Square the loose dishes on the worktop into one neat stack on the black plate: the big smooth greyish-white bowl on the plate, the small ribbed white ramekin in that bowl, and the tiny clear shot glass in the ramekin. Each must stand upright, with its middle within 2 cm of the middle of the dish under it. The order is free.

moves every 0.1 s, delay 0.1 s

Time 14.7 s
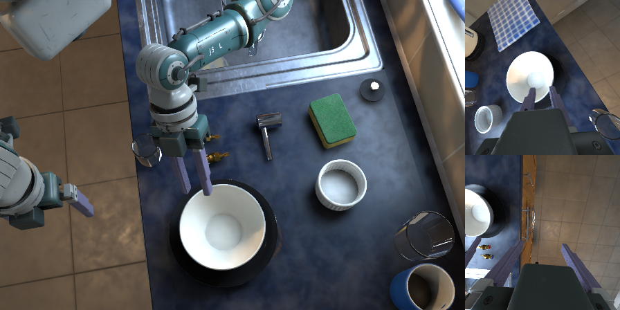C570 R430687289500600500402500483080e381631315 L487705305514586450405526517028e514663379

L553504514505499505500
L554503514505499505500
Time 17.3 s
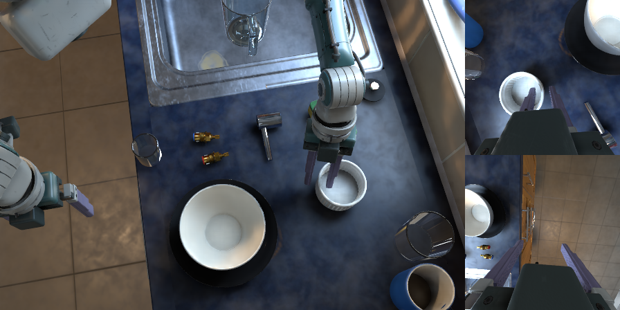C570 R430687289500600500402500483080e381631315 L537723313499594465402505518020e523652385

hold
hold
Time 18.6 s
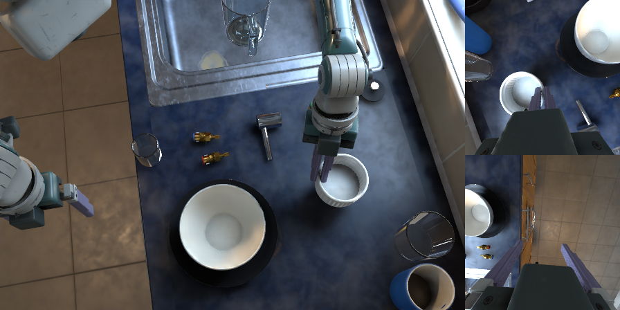C570 R430687289500600500402500483080e381631315 L534712312499594466402505518006e526647387

hold
hold
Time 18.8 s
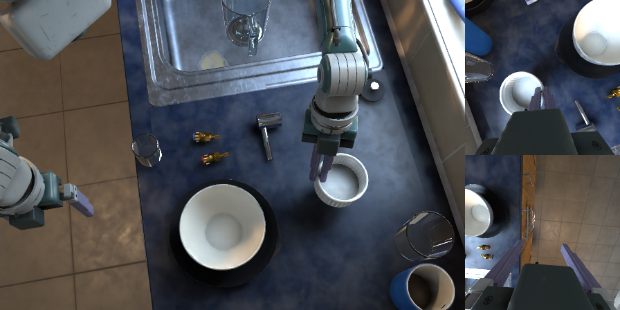C570 R430687289500600500402500483080e381631315 L534712312499594466402505518006e526647387

L493494497
L484488494
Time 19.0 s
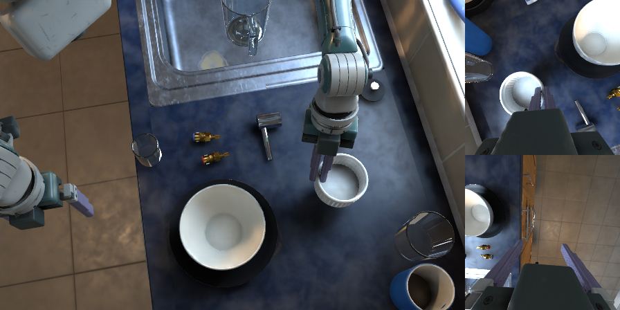C570 R430687289500600500402500483080e381631315 L534712311499594466402505517006e526647386

L471480488
L461476484
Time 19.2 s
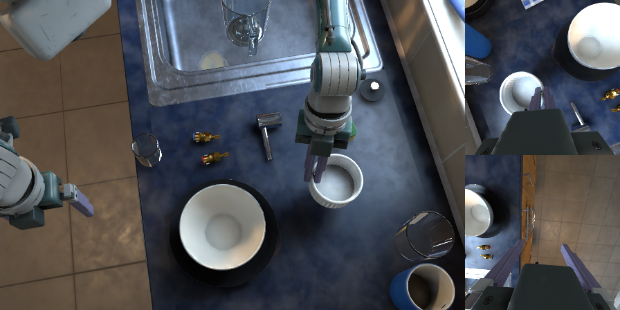C570 R430687289500600500402500483080e381631315 L529708310499594466402505517006e526647385

L453475481
L450479480
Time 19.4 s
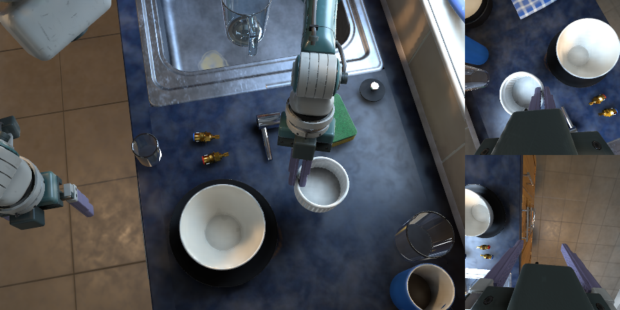C570 R430687289500600500402500483080e381631315 L519703306499594466402506517006e525649382

L448485479
L446492478
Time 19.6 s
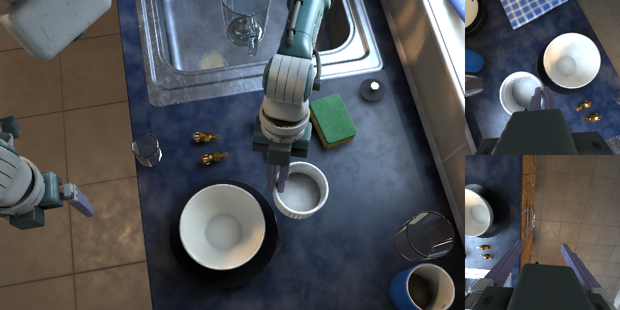C570 R430687289500600500402500483080e381631315 L509700302499594466402506517006e522651376

L446498478
L446504478
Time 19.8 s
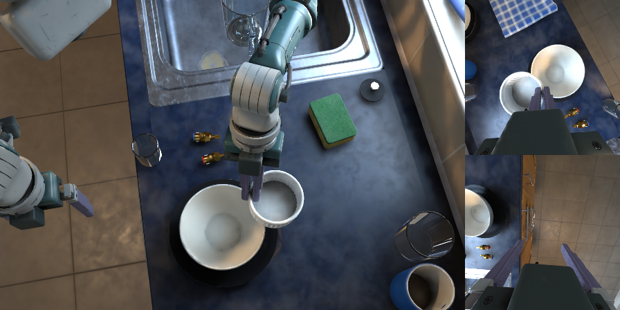C570 R430687289500600500402500483080e381631315 L498699297499594466402505517006e517655369

L452516481
L461528485
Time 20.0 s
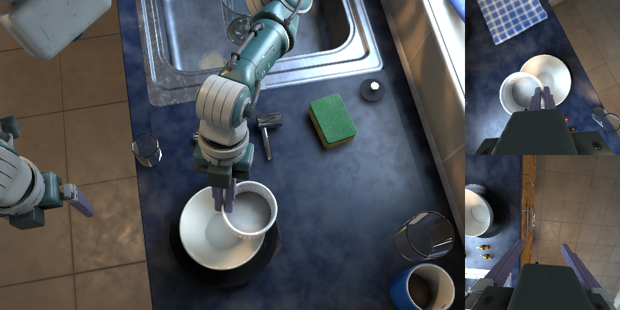C570 R430687289500600500402500483080e381631315 L488702293499594466402505517006e511658363

L476537491500500501500
L489539496
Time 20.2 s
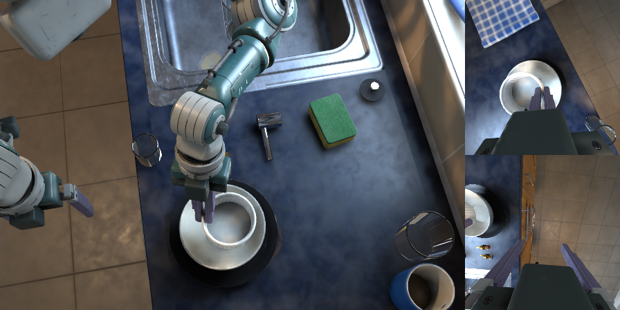C570 R430687289500600500402500483080e381631315 L482711291498594466402504517006e507661361

L498531500500500500500
L500520501500500499511
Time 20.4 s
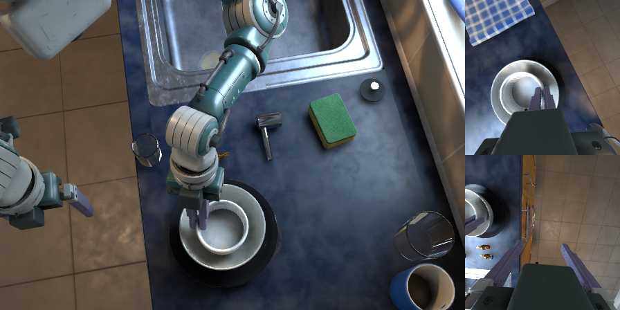C570 R430687289500600500402500483080e381631315 L482716291498594466402504518006e505663362

L501509500
hold
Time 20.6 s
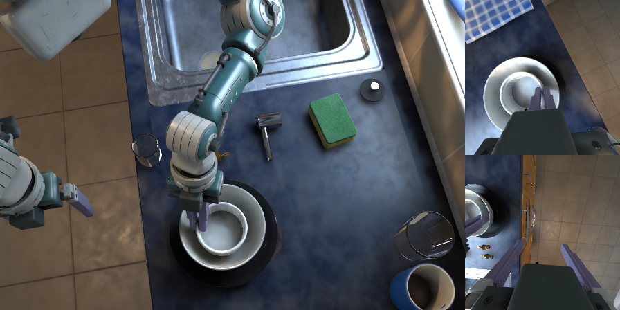C570 R430687289500600500402500483080e381631315 L482718291499594466402505517006e504663362

hold
hold
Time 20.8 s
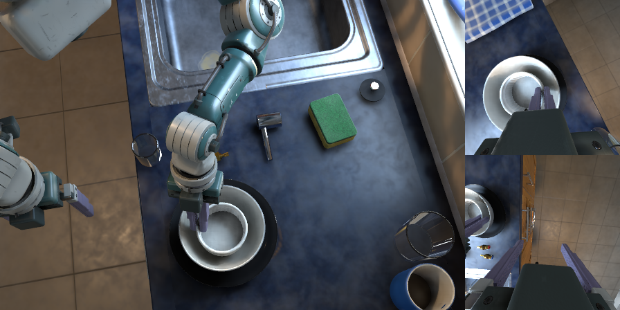C570 R430687289500600500402500483080e381631315 L482718291499594466402505517015e504663362

hold
hold
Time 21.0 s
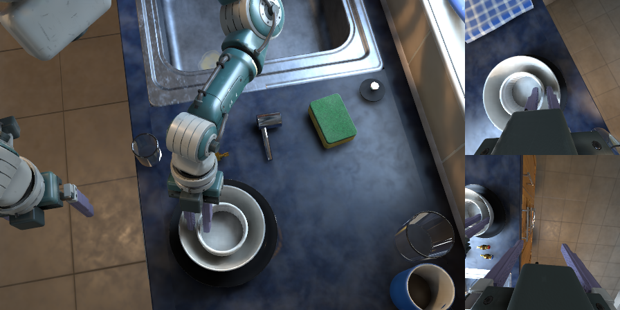C570 R430687289500600500402500483080e381631315 L482718291499594466402505517017e504664362

hold
L500490501
L499478504501500500540
L495465512501501500540
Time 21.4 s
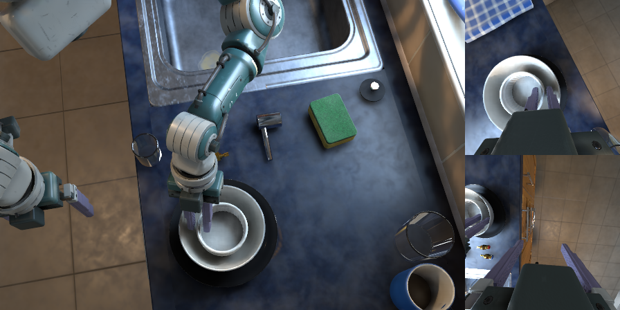C570 R430687289500600500402500483080e381631315 L482716291499594466402505517017e505663362

L488462523502503500540
L478473536504505500540
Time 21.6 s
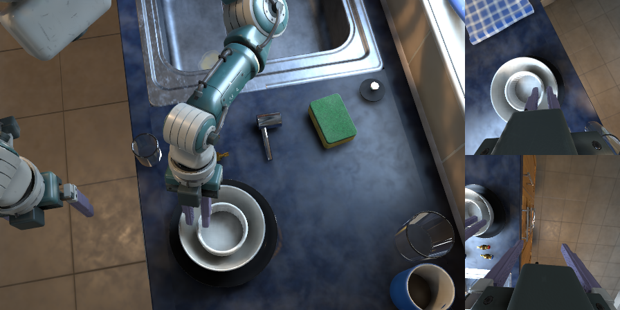C570 R430687289500600500402500483080e381631315 L480706296498594467402505519025e507661363

L471490545507506500540
L466500551508506500538
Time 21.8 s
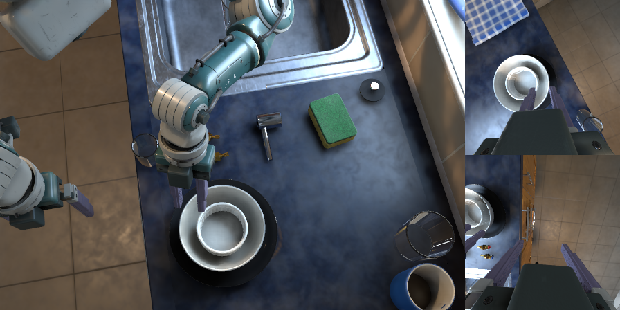C570 R430687289500600500402500483080e381631315 L474703304497596471403504523043e508662364

L465502553508506501500e497507507
L464502553507507501500e500502503
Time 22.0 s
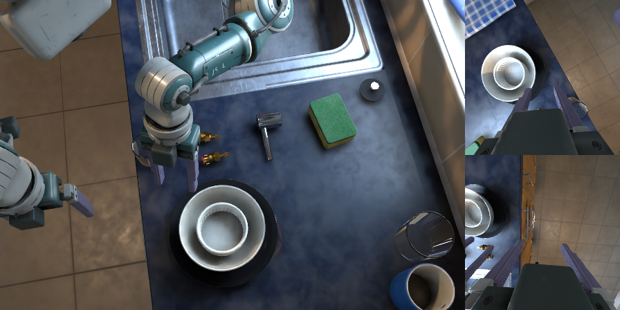C570 R430687289500600500402500483080e381631315 L469704312497597474403504526056e507664366

L467504550507507500500e501497497
L474510537506505500500e498500497
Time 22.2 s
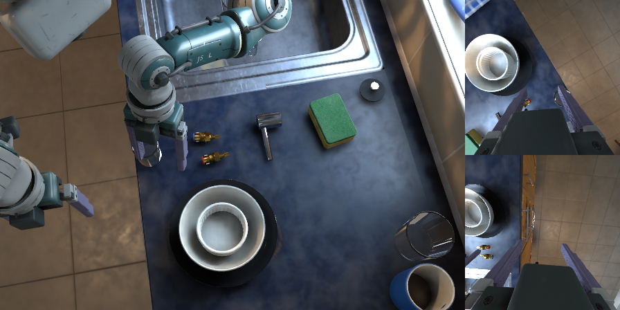C570 R430687289500600500402500483080e381631315 L461704324495598479405502532072e508663366

L482515523505503501500
L490512511
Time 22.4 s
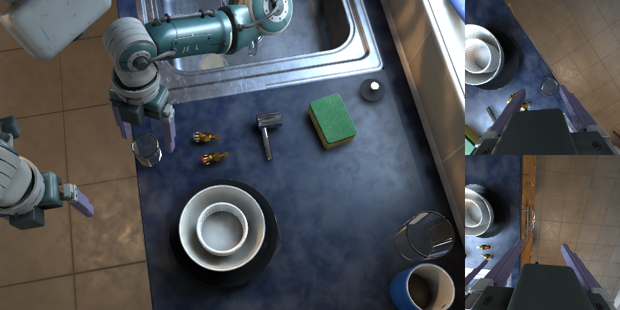C570 R430687289500600500402500483080e381631315 L458706329495598482406501533072e507664366

hold
hold
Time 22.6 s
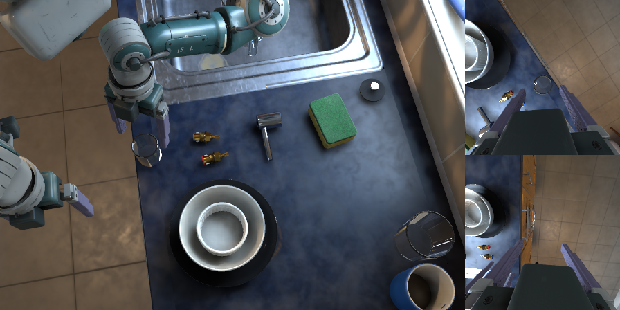C570 R430687289500600500402500483080e381631315 L456708330494598483406500534072e506665366

hold
L500506499
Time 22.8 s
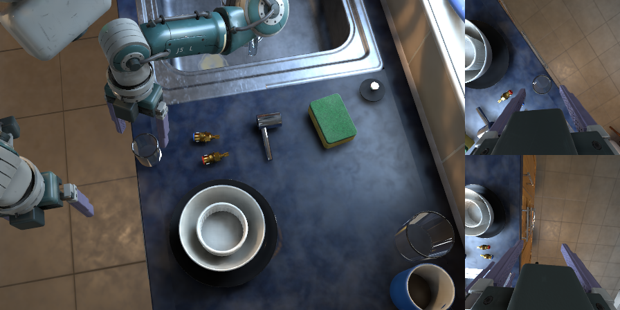C570 R430687289500600500402500483080e381631315 L456708330494598484406500534072e506665366

L500512498
L499519497
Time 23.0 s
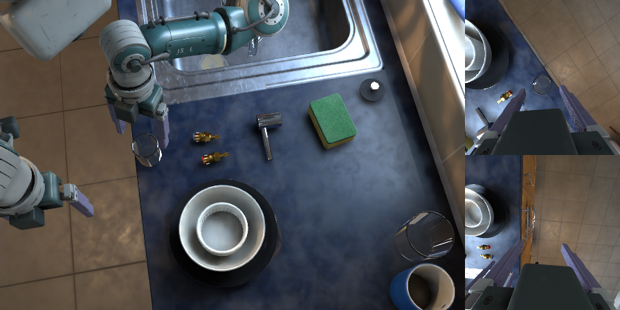C570 R430687289500600500402500483080e381631315 L456711330494598484406500534072e506665367

L499521496
L498520497
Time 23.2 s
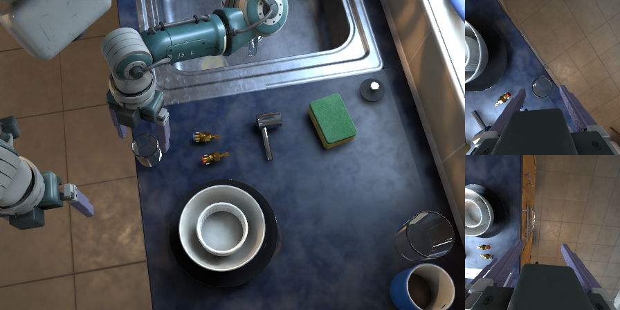C570 R430687289500600500402500483080e381631315 L456715329494599484406500534072e506666368

L499516498
L499509498
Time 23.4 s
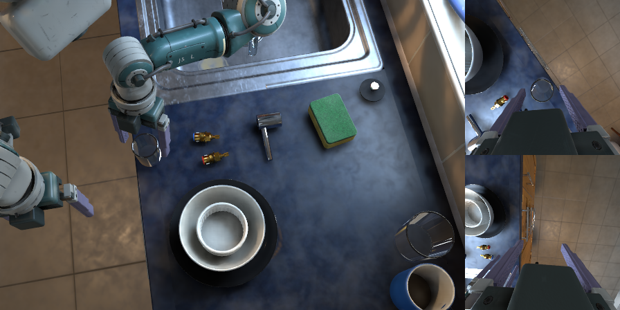C570 R430687289500600500402500483080e381631315 L455719329494599484406500534072e505667368

hold
L500500500
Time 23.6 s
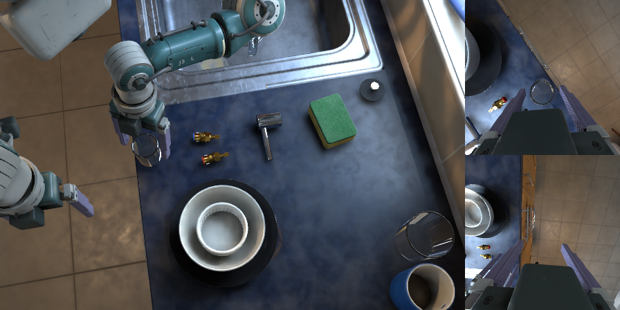C570 R430687289500600500402500483080e381631315 L455719328494598484406500534072e505667369

L500500500500500499460
L500500500500500499460
L500500500500500500460
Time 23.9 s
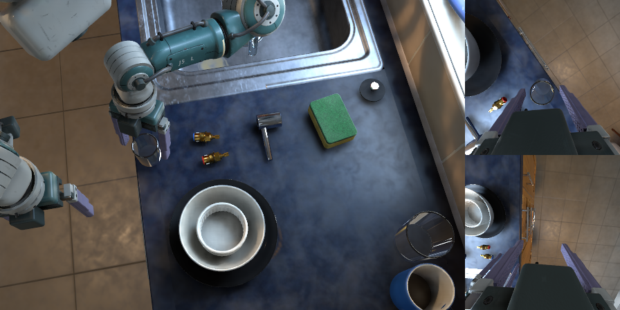C570 R431687289500600500402500483080e381631315 L455719329495599484406500534072e505667368

hold
L500500500500500500460
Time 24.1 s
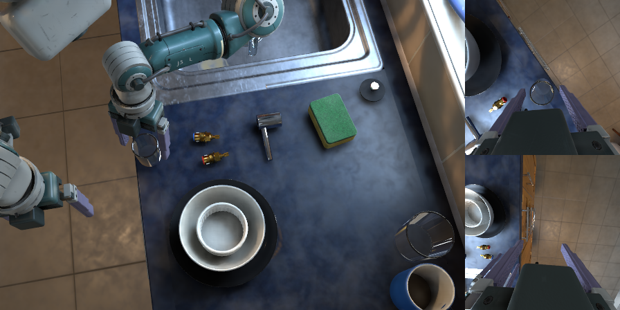C570 R430687289500600500402500483080e381631315 L455719329494599484406500534064e505667369

L500500500500500500460
L500500500500500500460
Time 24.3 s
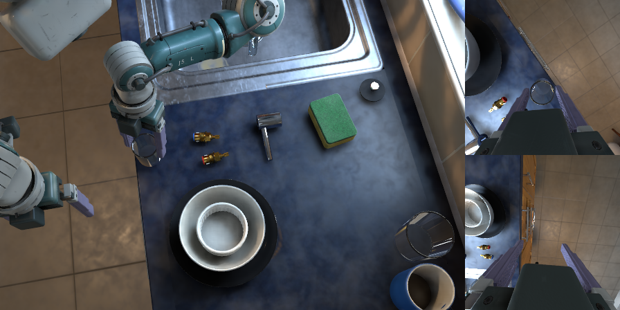C570 R430687289500600500402500483080e381631315 L455719329494599484406500534049e505667368

L500500500500500500490
L500499500500500500490
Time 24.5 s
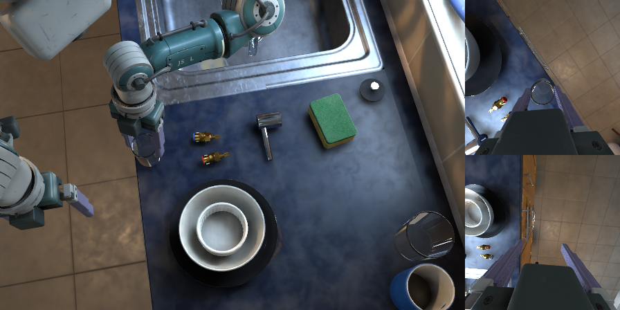C570 R430687289500600500402500483080e381631315 L455719329494599484406500534049e505667368

L500494500500500500490
L501488499
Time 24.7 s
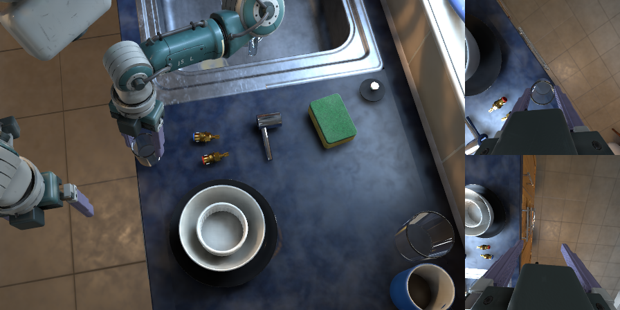C570 R430687289500600500402500483080e381631315 L455718329494599484406500534049e505667368

L502480498
L503476496
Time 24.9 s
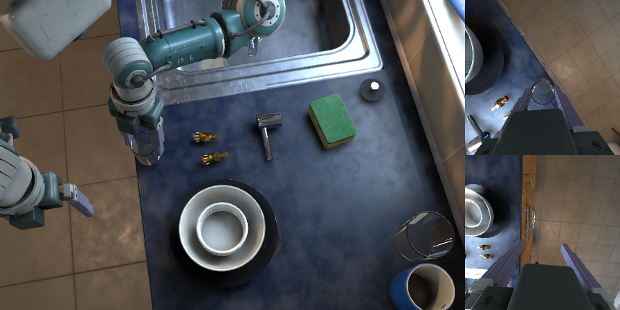C570 R430687289500600500402500483080e381631315 L456713328494598484406500534049e505666367

L504478495
L503483496
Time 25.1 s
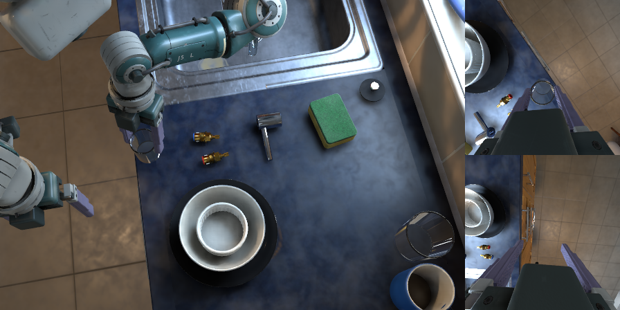C570 R430687289500600500402500483080e381631315 L456710327494598484406500534049e506665365

L502491498
hold
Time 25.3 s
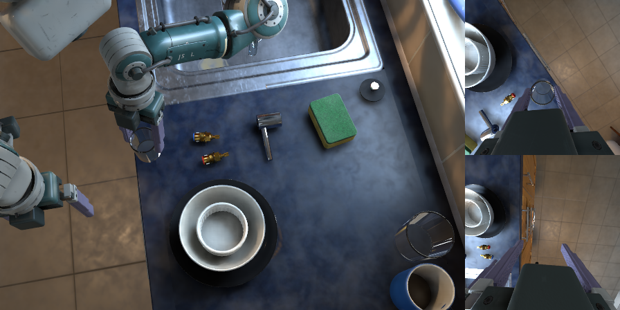C570 R430687289500600500402500483080e381631315 L457708327494599484406500534049e506664365

hold
hold
L505496494
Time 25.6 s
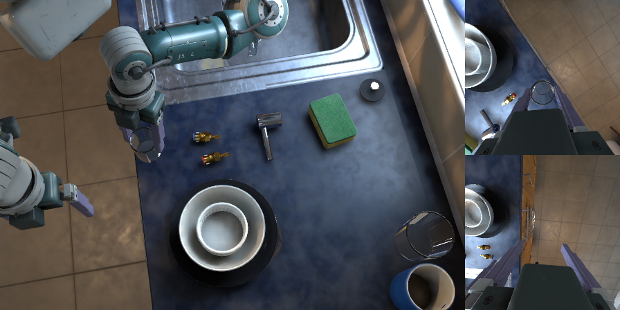C570 R430687289500600500402500483080e381631315 L457708327494599484406500534049e506664365

L511492488
L520485478
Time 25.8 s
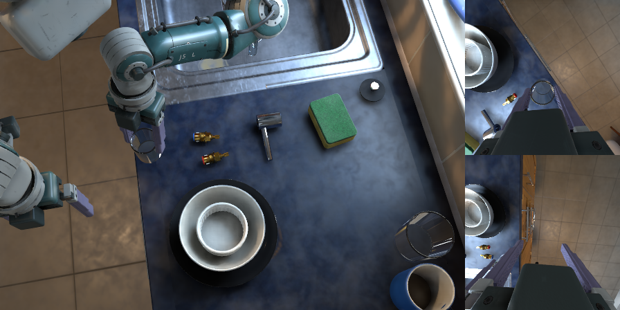C570 R430687289500600500402500483080e381631315 L460706324494599484406500534049e507663364

L527481472
L532479466
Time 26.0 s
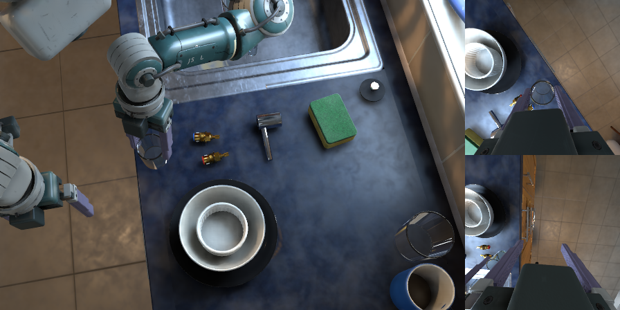C570 R430687289500600500402500483080e381631315 L464703319494599484406500534049e509659362

L533479464
L535482462
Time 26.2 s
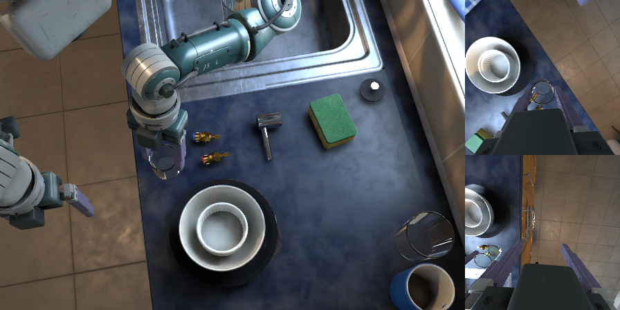C570 R430687289500600500402500483080e381631315 L472697310494599484406500534049e511656360

L536486461
L537492461
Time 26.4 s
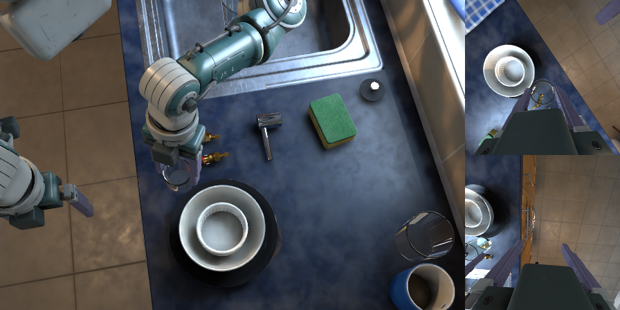C570 R430687289500600500402500483080e381631315 L478696305494599485406499534049e511652358

L536499462
L531513467
